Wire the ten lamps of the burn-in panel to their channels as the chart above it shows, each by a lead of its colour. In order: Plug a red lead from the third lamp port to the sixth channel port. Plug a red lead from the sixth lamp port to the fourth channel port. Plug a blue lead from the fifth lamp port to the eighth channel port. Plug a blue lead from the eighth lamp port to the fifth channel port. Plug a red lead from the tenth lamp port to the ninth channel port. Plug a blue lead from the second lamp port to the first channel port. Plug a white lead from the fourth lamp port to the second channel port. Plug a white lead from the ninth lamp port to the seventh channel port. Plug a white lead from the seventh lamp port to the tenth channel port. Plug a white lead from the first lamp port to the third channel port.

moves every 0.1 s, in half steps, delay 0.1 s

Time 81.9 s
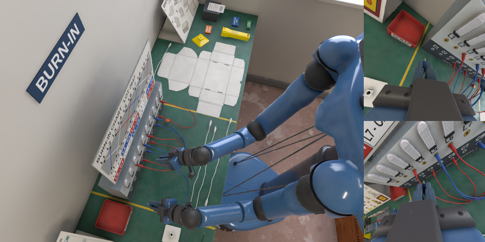C565 R480777321424565504537539584011e593759357 L475789280433566534511463592011e591771273

R452514431490472503500 L474524531508526498500
R452524453492482502500 L464542538504518498500
R451532477496490500500 L454554544502508498500
R450536493 L451562545
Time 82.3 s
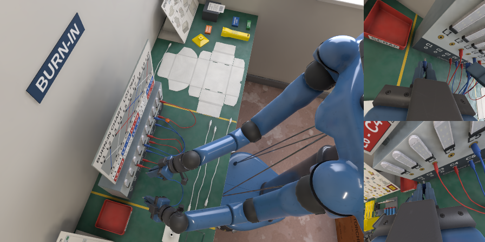C565 R470781310424564489524544587011e585754353 L467798288439565546524459588011e581769272

R454536499 L452560543500500500500
R464528500 L460548534
R476518501 L473532523
R484508503 L483516513
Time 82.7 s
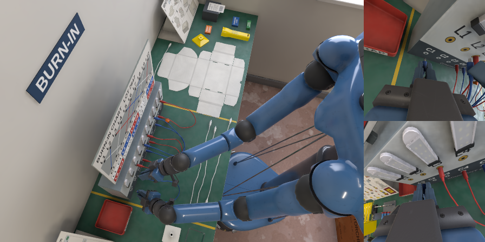C565 R461788309424564489524544587011e578748352 L458809295440565547524459588011e573766273

R490504505 L490502505
R494500504 L494498504
R496500502 L494500502
R496500502 L496500502
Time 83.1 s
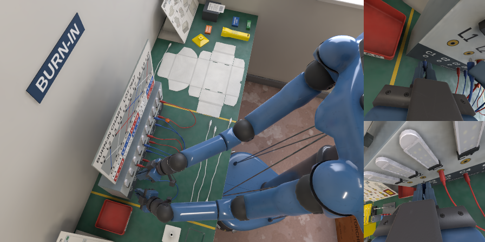C565 R459788310424564489524544587011e576746351 L456809296440565546524459588011e571765273

hold
hold
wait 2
R498500500 L498500500
R494500500 L496500502
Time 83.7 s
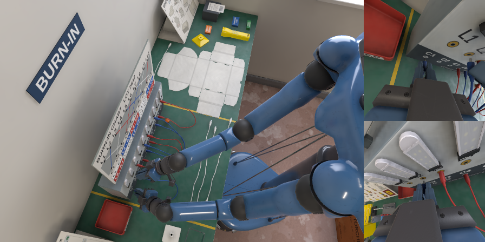C565 R459788310424564489524544587011e575746351 L455809296440565546524459588011e570765273

R488498503 L488500505
R480498505 L482500507
R478500507 L480498507
R476500507 L475498509
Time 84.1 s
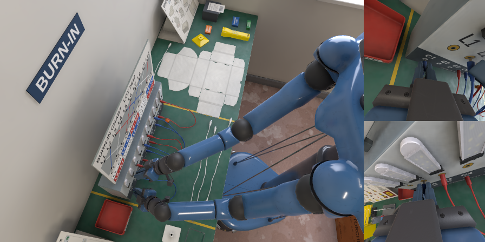C565 R456788310424564489524544587011e572743351 L453810297440565546524459588011e567764273

R476500507500500502500 L474498507
R478500505 L476500507
L480500505
R482500503
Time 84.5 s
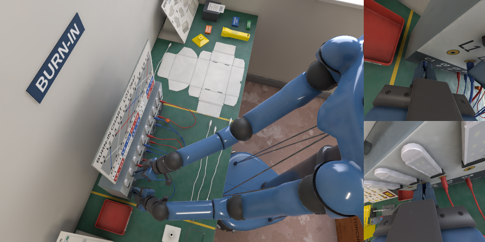C565 R455788311424564489524543587011e570741350 L452810297441566546524459588011e565763273

L482500505
hold
R490500503 L486500503
R496500502 L492500502
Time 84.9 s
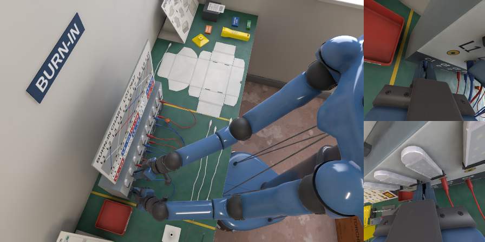C565 R455788311424564489524543587011e571741351 L452810297441566546524459588011e565763273

R502500500 L498500500
R506500498 L504500500
R508500498 L504500500
hold
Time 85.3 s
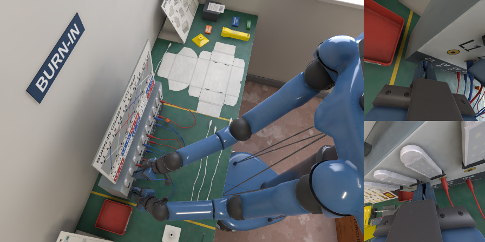C565 R455788311423563489524544587011e572743351 L452810297440565546524459588011e567764273

hold
R502500500 L500500500
R500500502500500498511 L500500502500500500511
hold
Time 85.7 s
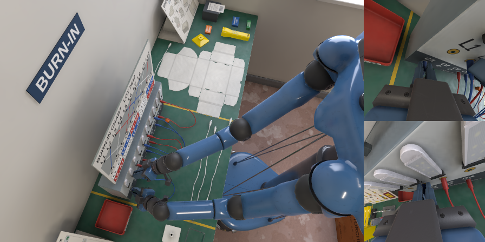C565 R455788311423563489524544587011e572742351 L452810297439565546524459588011e567764273

R500500500 L500500500
hold
hold
L500498500
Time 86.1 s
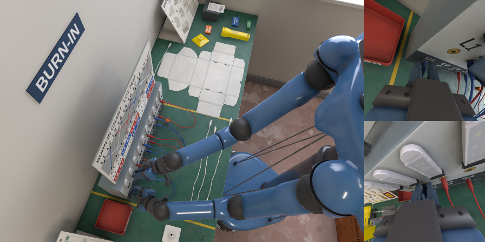C565 R455788311424564489524544587022e572742351 L452810297439565546524459588022e567764273

hold
hold
R504496502 L506492496
R510490503 L515484489
R522480503 L531466476
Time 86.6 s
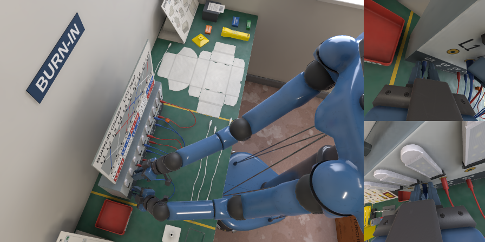C565 R455788311424564489524544587022e573743351 L453809297439565546524459588022e569765273

R536470504 L548446463
R546464505 L561436453
R550462509500502500500 L565432449
R557468523502508500500 L561444453498492502500
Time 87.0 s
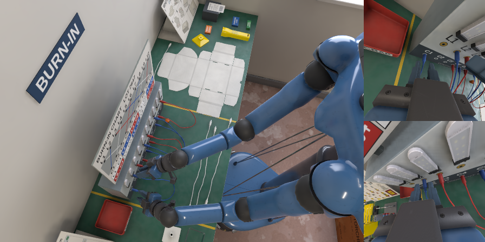C565 R463781312424564489524544587022e581751354 L464797288439565546524459588022e580768271

R564478542506516498500 L554460461496484502500
R571490562508526496500 L550478471492476500500
R578496578510532497500 L543490476490468501500
R583500585510536495500 L541498480490464501500
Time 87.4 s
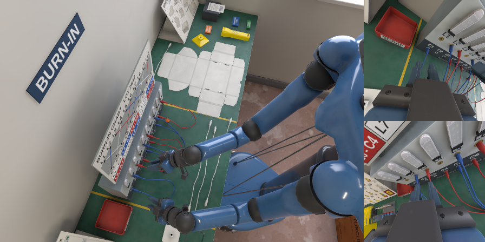C565 R478777323424565503537540584022e593760358 L476790280433566534511464593022e593771273

R583500587510538495500 L543500482488464499500
R583502585510538493500 L543502482488464499500
R583510585510538493500 L543506482490464499500
R582522583510538493500 L541512484490464499500
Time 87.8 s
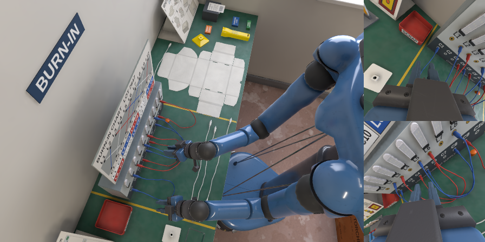C565 R496777342431567527560532574022e603765363 L485790276427568509485472595022e606772275

R580536578509538490500 L541522488488464497500
R578546576509538488500 L543528490488464495500
R578550574509538488500 L545530490490464495500
R580552573507538490500 L545532490490464495500
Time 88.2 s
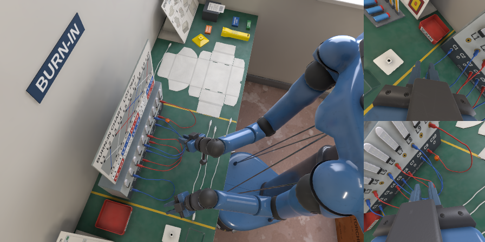C565 R513786359446569548580523556022e612769368 L495795274430569483459480589022e614771273

R580554573507538490500 L546534495490464495500
R580554569507538488500 L548534497490464493500
R578554566505538488500 L548532499492464494500
R577554562503538488500 L548532503492462492500
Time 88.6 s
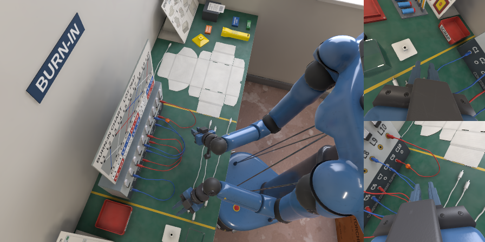C565 R530797375468570564594514532022e620771373 L505802273441570460436488575022e615771271

R577552558503538486500 L548532507492462492500
R571544556501536486500 L545528511492464492500
R561536553501534488500 L541524512495466490500
R542522542501528490500 L527514514496472492500
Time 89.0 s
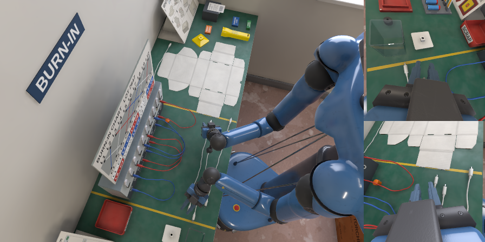C565 R546808388493571570600504505022e624771376 L516809275458570442417496555022e610771272

R522510529500520494500 L515506513498480494500
R509502517500510498500 L506502508498490496500
L502500502500496498500
R502498500500500498500
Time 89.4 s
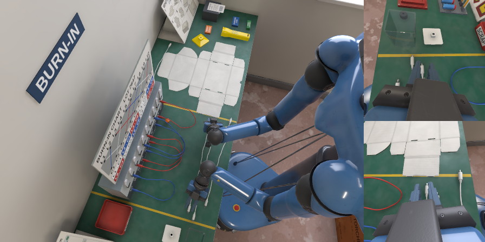C565 R550810394505571570600501493022e624771376 L518810277468570436410500544022e606772274

hold
R500500500500500500500 L500500500
hold
hold
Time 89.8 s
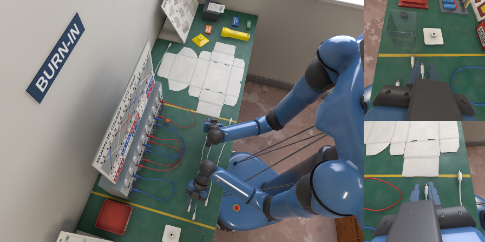C565 R550810394505571570600500493022e624771376 L519810277469571437410500544022e606772274

R500504500 L500504500
R500508498 L500510500
R500520498 L500520500
R500532500 L500532502
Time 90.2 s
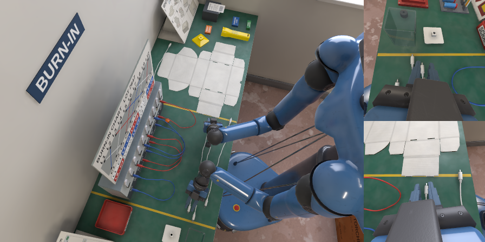C565 R550813394505571570600500492022e624771376 L518812277469571437410500544022e606772274

R500538500 L500538502
R500536500 L500536500
R498526500 L500524500
R500514500 L500512500
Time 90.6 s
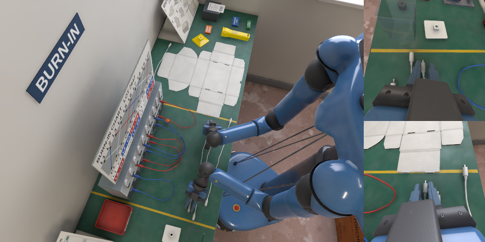C565 R550820394505571571600500492022e623771376 L518820277469571436410500544022e605772274

hold
L502502500
R500500500500500500479 L502502500500500500478
L500500500
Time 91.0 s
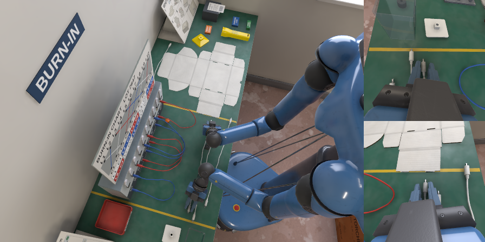C565 R550821394505571571600500493022e623771376 L519821277469571437410500544022e605772274

hold
hold
hold
R500500500
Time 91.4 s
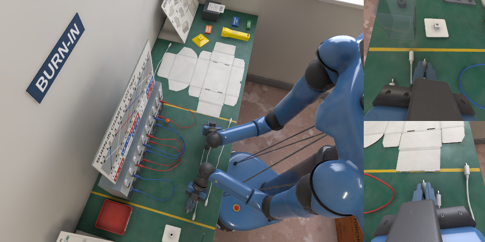C565 R550821394505571571600500492011e623771376 L518820277469571437410500544011e605772274

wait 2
R500496500 L500494500
R500482500e500482500 L500482500e500482500
R500466500e500464500 L500466500e500464500
R500458500e500456500 L500458500e500456500
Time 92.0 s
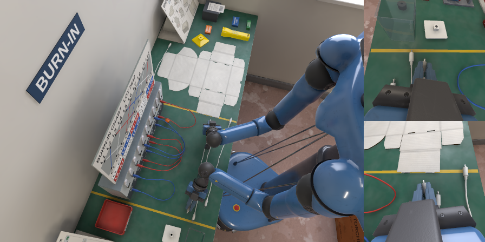C565 R550816394505571571600500493011e623767376 L518816277469571437410500544011e605768274

R502462500e500460500 L502462500e500460500
R500472500e500470500 L502472500e500470500
R500488500 L500488500
hold
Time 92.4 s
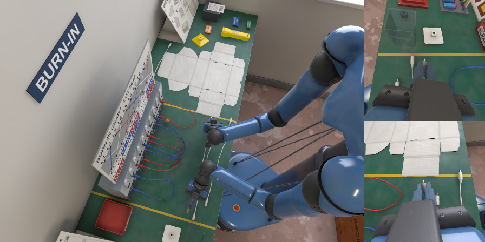C565 R550811394505571571600500493011e623761376 L519810277469571437410500544011e605761274

hold
hold
hold
R496496498500498500500 L498496500500504500500
R488492495500492502500 L490494497500508502500
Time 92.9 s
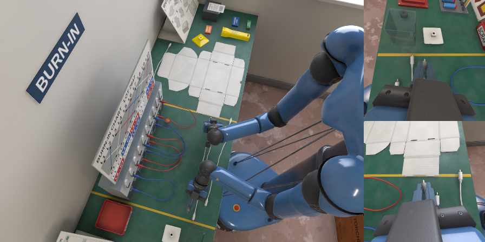C565 R550811394505571571600500493011e623761376 L518810278468571437410500544011e606762274

R473482488500484506500 L478488497502516504500
R457472480499474510500 L466482496504526504500
R446464471499468510500 L458478498504532506500
R440462467499464512500 L456474500506536508500
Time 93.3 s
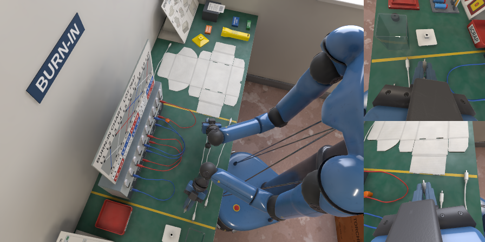C565 R543806390491571570600505508011e623761376 L512807277458571444418497557011e609762273

R436462462497464512500 L456474502506536506500
R436462460497464512500 L456474506506536506500
R436462458497462512500 L455474510506538506500
R434462454495462512500 L457474512508538506500
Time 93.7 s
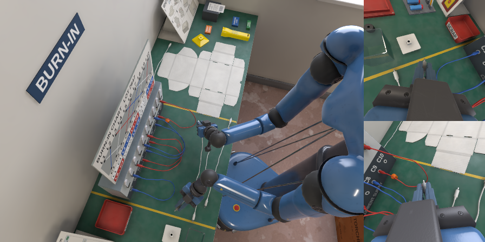C565 R529798382467570563593514534011e623761375 L503802277441571461437491577011e612761272

R433462450493464512500 L459474516508536504500
R435462450493464512500 L459474518508536504500
R433462448493464512500 L459474518508536504500
R431462446493464510500 L461474520508536502500
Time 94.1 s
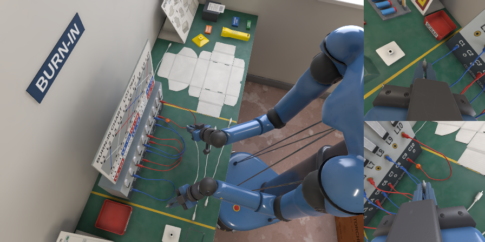C565 R515789370445569547579523557011e619761373 L493797280431570483461484591011e612761273

R431462442491462510500 L461474524508536502500
R433462440491462510500 L463476526508536502500
R433464440490464507500 L463478526508538500500
R431468438490464507500 L465478526508538500500
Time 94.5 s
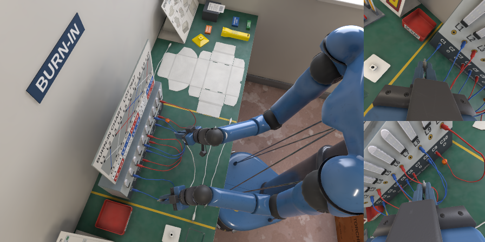C565 R500781357430567526558532575011e612759371 L485791286428569507488478597011e605762275

R433478436490462507500 L469484526508536500500
R439490435490464505500 L470494528508536498500
R447502437490466503500 L472510531508534498500
R453512443490472503500 L474524531506528498500
